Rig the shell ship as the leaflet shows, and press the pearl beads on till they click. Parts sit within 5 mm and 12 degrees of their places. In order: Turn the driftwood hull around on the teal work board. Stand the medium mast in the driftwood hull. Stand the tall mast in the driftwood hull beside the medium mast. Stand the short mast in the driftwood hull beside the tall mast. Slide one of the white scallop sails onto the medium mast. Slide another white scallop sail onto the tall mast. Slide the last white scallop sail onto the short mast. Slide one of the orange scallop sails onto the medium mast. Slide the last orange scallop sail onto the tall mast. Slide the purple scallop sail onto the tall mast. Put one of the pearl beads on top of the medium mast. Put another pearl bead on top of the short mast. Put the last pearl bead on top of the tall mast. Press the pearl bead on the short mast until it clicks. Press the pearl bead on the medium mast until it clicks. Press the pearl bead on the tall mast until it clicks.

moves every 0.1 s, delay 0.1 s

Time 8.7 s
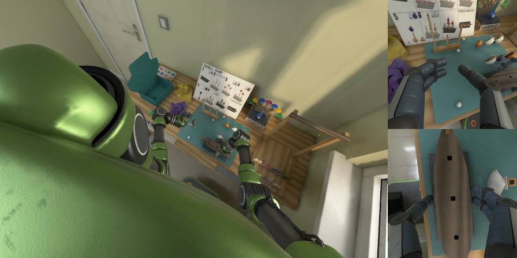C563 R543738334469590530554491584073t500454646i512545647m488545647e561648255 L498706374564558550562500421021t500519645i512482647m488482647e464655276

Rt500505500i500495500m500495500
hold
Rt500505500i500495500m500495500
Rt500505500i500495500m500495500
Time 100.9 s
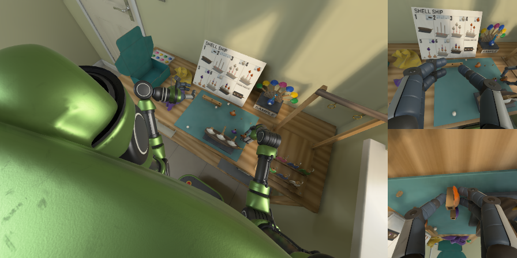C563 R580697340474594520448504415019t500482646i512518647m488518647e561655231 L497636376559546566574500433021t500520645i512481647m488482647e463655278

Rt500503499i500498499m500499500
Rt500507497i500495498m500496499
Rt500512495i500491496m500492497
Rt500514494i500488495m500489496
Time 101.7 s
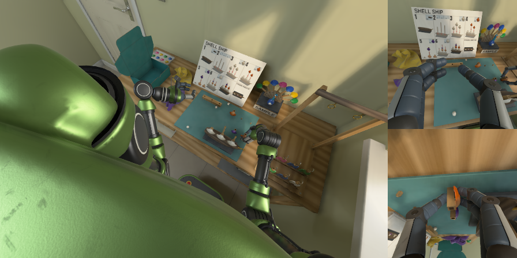C563 R580697340474594520448504415016t500484645i512517647m488517647e561655231 L497636376559546566574500433021t500520645i512481647m488482647e463655278

hold
R500491499
R500483499
R499475498
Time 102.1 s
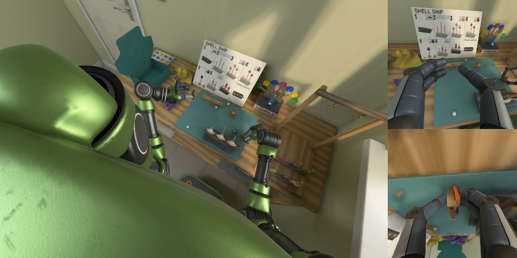C563 R580696340474594520448504415016t500484645i512517647m488517647e561655231 L497636376559546566574500433021t500520645i512481647m488482647e463655278

R498471496501500500500
R493465490504500501500
R489460483506500501500
R485455476508500502500
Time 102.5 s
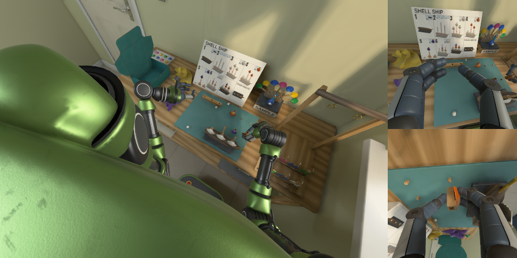C563 R579685338474594523448506415016t500484645i512517647m488517647e561655231 L497636375559546566574500433021t500520645i512481647m488482647e463655278

R483451473509500502500
R482450472509501503500
R480451472509501503500
R475455475509500503500
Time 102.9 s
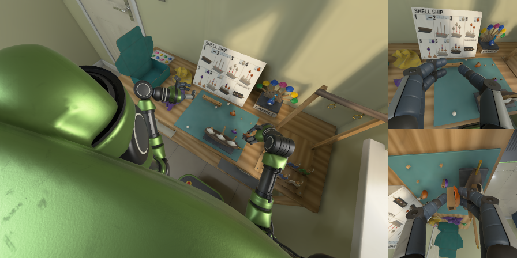C563 R574669330472590533447514416016t500484645i512517647m488517647e558655222 L497636376559546566574500433021t500520645i512481647m488482647e463655278

R469460477509500502500
R463469482509500502500
R460478487508500502500
R468491492506500502500
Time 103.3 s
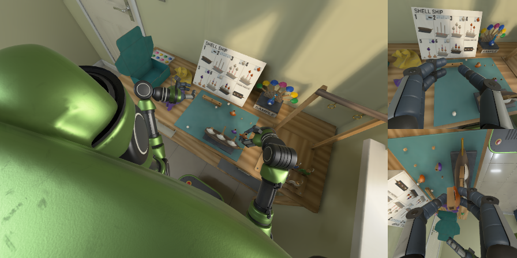C563 R563656322470585542446521419016t500484645i512517647m488517647e555655213 L497636376559546566574500433021t500520645i512481647m488482647e463655278

R479500495
R491504497502500501500
hold
hold
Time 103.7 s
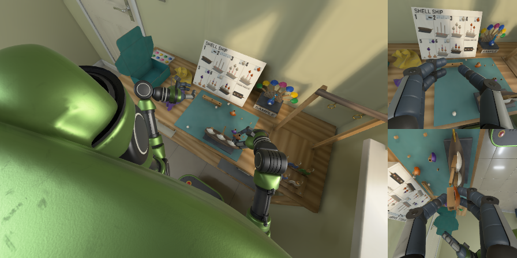C563 R556655321468583546446524419016t500484645i512517647m488517647e556655206 L497636376559546566574500433021t500520645i512481647m488482647e464655278

hold
hold
R501501500497500501500
R502503502495499502500
R503504502494499502500
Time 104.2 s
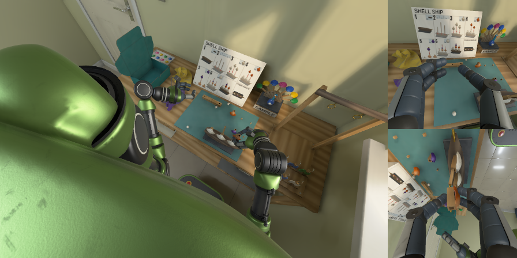C563 R556655321468583545446522419016t500484645i512517647m488517647e556655206 L497636376559546566574500433021t500520645i512481647m488482647e464655278

R503505501495499502500
R502505498
R501505497498500500500
R500504498496500499500
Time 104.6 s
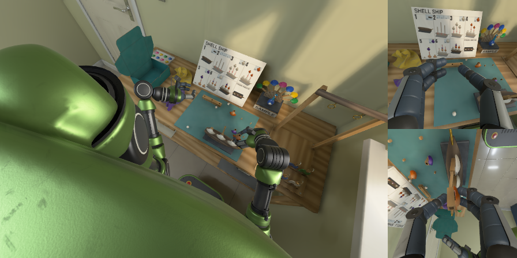C563 R557657321466585540446517417016t500484645i512517647m488517647e556655210 L497636376559546566574500433021t500520645i512481647m488482647e463655278

R499504501492500498500
R499503504489500497500
R498503505487500497500
R498503504486500497500t500512496i500487495m500488496
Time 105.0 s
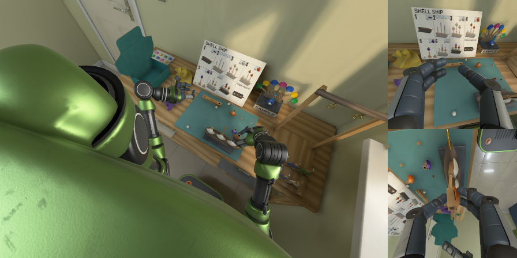C563 R557659322468589532446511416016t500484645i512517647m488517647e556655215 L497636376559546566574500433021t500520645i512481647m488482647e463655278

R498503504487500497500
R499503503488500497500
R499503503490500498500
hold
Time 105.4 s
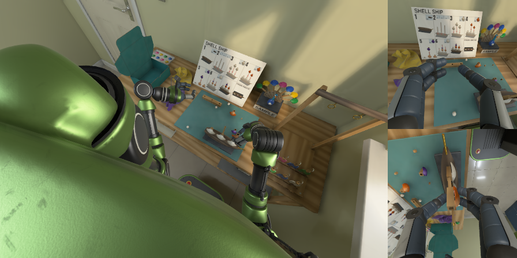C563 R556660323471594518447500415016t500484646i512516647m488517647e557655226 L497636376559546566574500433021t500520645i512481647m488482647e463655278

R500501500497500499500
R500500499
hold
hold
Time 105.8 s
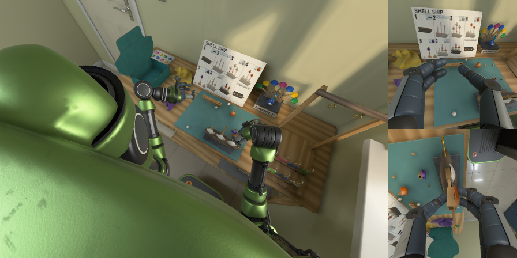C563 R556661324473595514447497416016t500484646i512516647m488517647e558655229 L497636376559546566574500433021t500520645i512481647m488482647e463655278

R500506500
R501513500
R501520500
R501521500500501501500
R501519499
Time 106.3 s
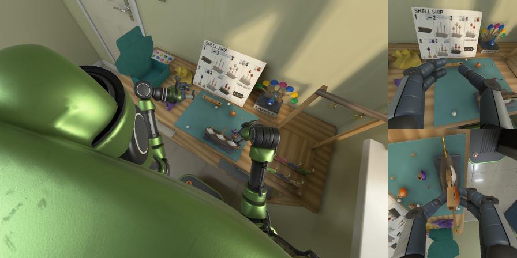C563 R556664324472595513447497416016t500484646i512516647m488517647e558655228 L497636376559546566574500433021t500520645i512481647m488482647e464655278

R501514499t500509497i500490496m500492497
R500508499t500503499i500497499m500497499
R500503499t500499500i500501500m500501500
R500501499t500498500i500502500m500502500
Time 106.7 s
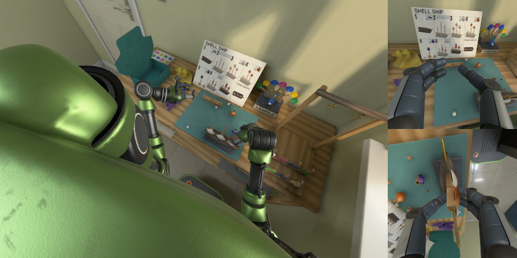C563 R557670324472595514446496416016t500483646i512516647m488517647e557655225 L497636376559546566574500433021t500520645i512481647m488482647e463655278

Rt500497500i500503500m500503500
Rt500496500i500504500m500504500
Rt500493500i500507500m500507500
Rm500504500
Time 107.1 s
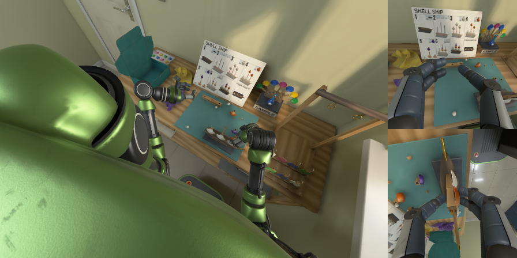C563 R557670324472595514446496416023t500480646i512520647m488520647e557655225 L497636376559546566574500433021t500520645i512481647m488482647e464655278

Ri500503500
hold
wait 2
R500489499
R501478499
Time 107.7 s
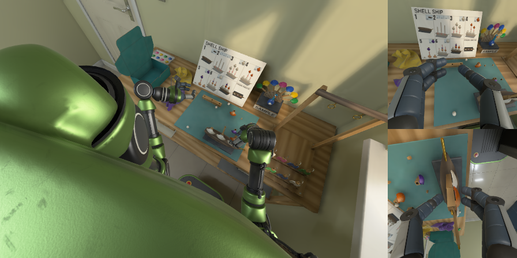C563 R557670324472595514446496416033t500474646i512525647m488524647e557655225 L497636376559546566574500433021t500520645i512481647m488482647e463655278

R505464498
R511460498501500499500
R517464505
R519477515501499499500
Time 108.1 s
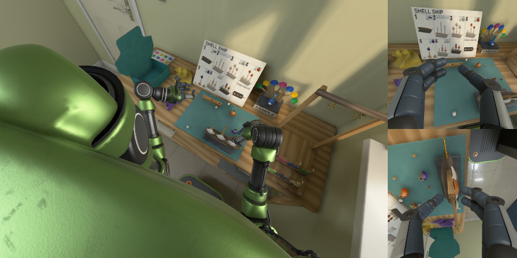C563 R558661324472595514446497416033t500474646i512525647m488524647e558655230 L497636376559546566574500433021t500520645i512481647m488482647e464655278

R515499532501499500500
R511518546502499500500
R507530554
R506533557502500499500
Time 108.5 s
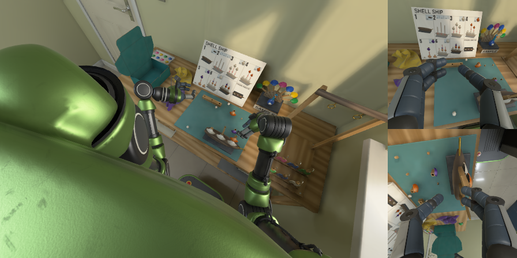C563 R563658334472595515447498415033t500474646i512525647m488524647e560653240 L497636376559546566574500433021t500520645i512481647m488482647e463655278

R505534558503500499500
R505535558
R505535558503500499500
R505534557503500499500
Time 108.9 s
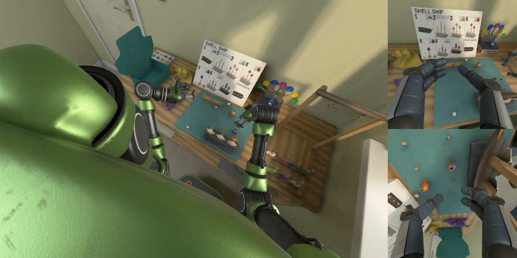C563 R565670354473595517447500415033t500474646i512525647m488524647e561650250 L497636375559546566574500433021t500520645i512481647m488482647e463655278

R505533556503500499500
R504531552503500499500
R503525542
R502518530502500499500
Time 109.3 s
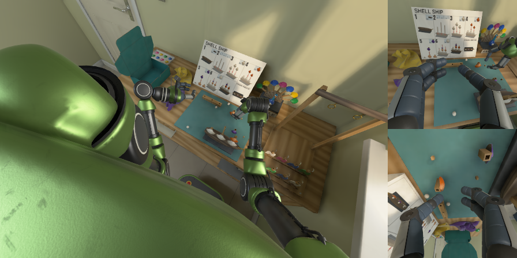C563 R567681373473595518447502415033t500474646i512525647m488524647e562644264 L497636375559546566575500433021t500520645i512481647m488482647e463655278

R501510516
hold
hold
hold
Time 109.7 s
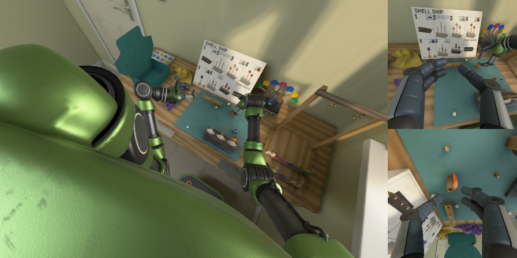C563 R567686381474595519448503415033t500474646i512525647m488524647e563640270 L497636375559546566574500433021t500520645i512481647m488482647e463655277

hold
R501507499501499500500
R501515499
R501521498
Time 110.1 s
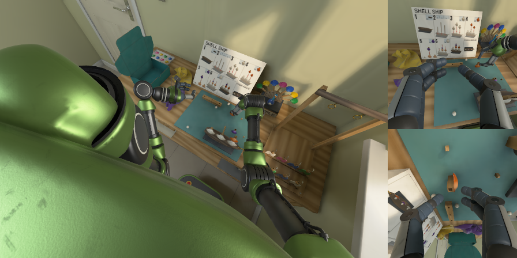C563 R567687382474595520448504415033t500474646i512525647m488524647e563640270 L497636375559546566574500433021t500520645i512481647m488482647e463655278

R500521498
R500520498
R500518499
R500512499
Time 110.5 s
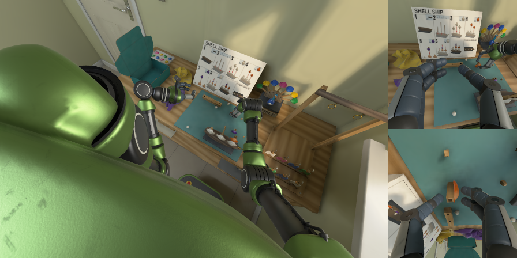C563 R567694381474594520448504415033t500474646i512525647m488524647e563641269 L497636375559546566574500433021t500520645i512481647m488482647e463655278

hold
hold
Rt500505500i500494500m500495500
Rt500506500i500493500m500494500
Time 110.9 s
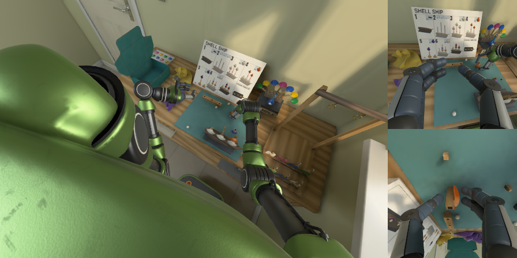C563 R567697382474594520448504415033t500474646i512525647m488524647e563641269 L497636375559546566574500433021t500520645i512481647m488482647e463655278

Rt500506500i500493500m500494500
Rt500506499i500493499m500494499
Rt500506499i500493499m500494499
Rt500501500i500498499m500495500
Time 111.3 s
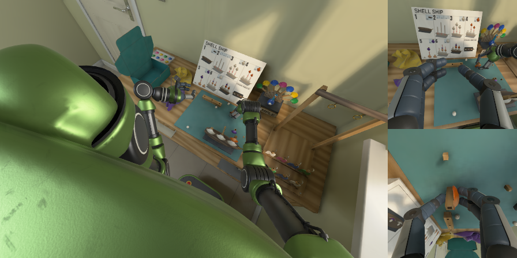C563 R567697382474594520448504415020t500481646i512517647m488518647e563641269 L497636375559546566574500433021t500520645i512481647m488482647e463655278

Rt500503499i500497499m500499500
Rt500508497i500493497m500495498
Rt500513495i500489496m500492496
Rt500513495i500488496m500491496
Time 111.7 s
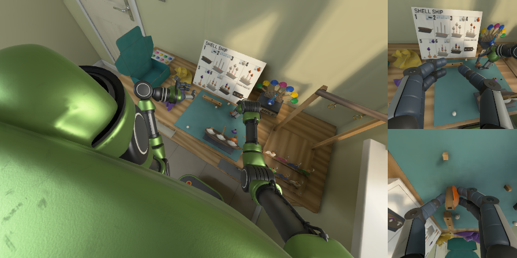C563 R567697382474594520448504415018t500482646i512516647m488516647e563641269 L497636375559546566574500433021t500520645i512481647m488482647e464655278

hold
Rm500491497
hold
hold
R500490499
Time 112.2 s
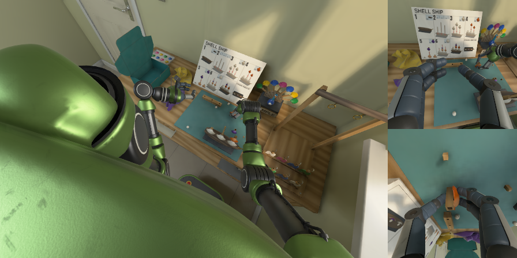C563 R567697382474594520448504415016t500483645i512516647m488516646e563641269 L497636375559546566574500433021t500520645i512481647m488482647e463655278

R500482499
R499474497
R498471492501500500500
R495467482503500501500
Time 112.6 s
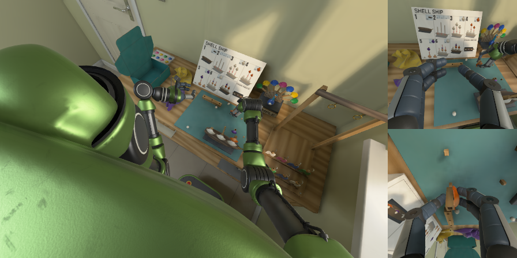C563 R567691381474594520448504415016t500483645i512516647m488516646e563641269 L497636375559546566574500433021t500520645i512481647m488482647e463655278

R492462472505500501500
R489459463506500501500
R488456459506500502500
R487455457506500502500
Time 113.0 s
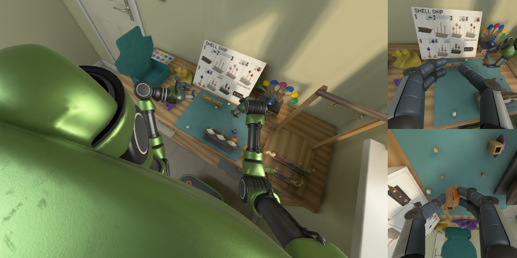C563 R564678372473593526448509415016t500483645i512516647m488516646e561646260 L497636375560546566574500433021t500520645i512481647m488482647e463655278

R487455457506500502500
R487455457506500502500
R486456457506500502500
R482459457506500502500
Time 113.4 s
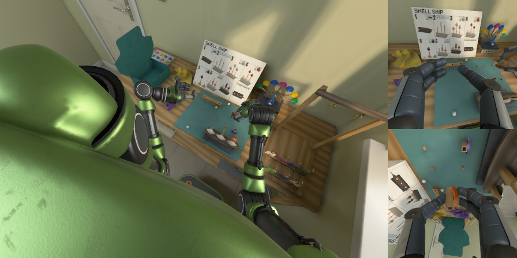C563 R560663358471590533447514416016t500483645i512516647m488516646e560651248 L497636375559546566574500433021t500520645i512481647m488482647e463655278

R478463457507500502500
R472469456507500502500
R468473456506500502500
R465478457506500502500
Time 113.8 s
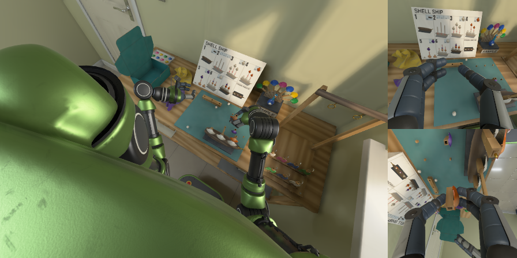C563 R552650343470586541447520418016t500483645i512516647m488516646e558654236 L497636376559546566574500433021t500520645i512481647m488482647e463655278

R467482462505500502500
R475491472504500501500
R485499483
R493503492
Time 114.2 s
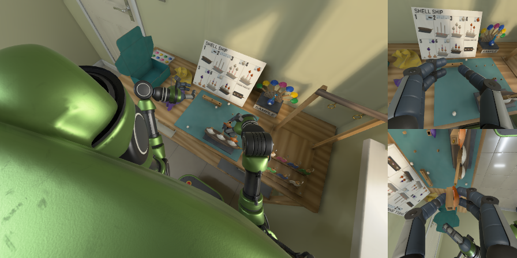C563 R542645331469583546446524419016t500483645i512516647m488516646e557655224 L497636376559546566574500433021t500520645i512481647m488482647e464655278

hold
R500501498
hold
hold
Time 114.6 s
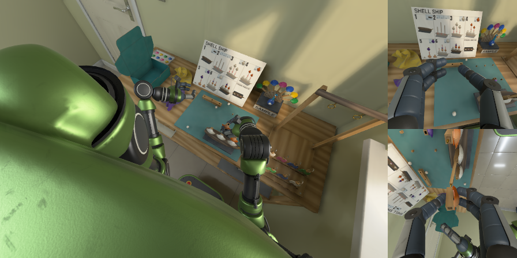C563 R541646330468583546446524419016t500483645i512516647m488516646e557655222 L497636376559546566574500433021t500520645i512481647m488482647e463655278

R500500499
R500502500499501501500
R500504500498502502500
R501505499
R501505498498502501500
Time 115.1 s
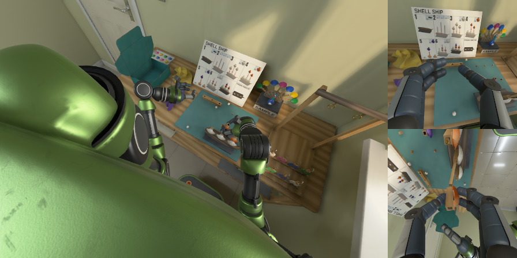C563 R541647330468583545445523419016t500483645i512516647m488516646e557655222 L497636376559546566574500433021t500520645i512481647m488482647e464655278

R501505497
R500505498498501500500
R500505499495500499500
R499504501492500498500
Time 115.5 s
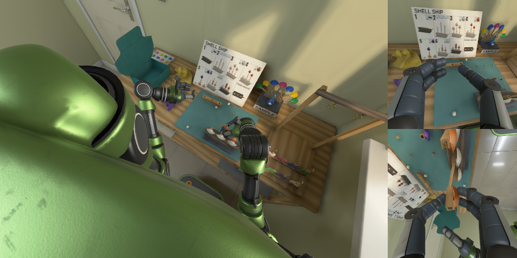C563 R542649330468584544444520420016t500483645i512516647m488516646e557655221 L497636376559546566574500433021t500520645i512481647m488482647e464655278

R499503503489500497500
R499503504487500497500
R499503504487500497500
R499503504487500497500
